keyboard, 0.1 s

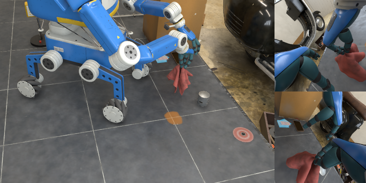R 288 865 1273, 0 100 0, 76 0 64, 0, tips 18 36 125, 22 52 126, 3 45 123. L 305 833 1370, 0 100 0, -94 0 33, 96, tips 15 12 123, 21 -106 124, 4 -106 125. Base. Camera 1070, 3 64 77, 100 -5 0

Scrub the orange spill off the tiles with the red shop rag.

R> a11 f8 s19 e3
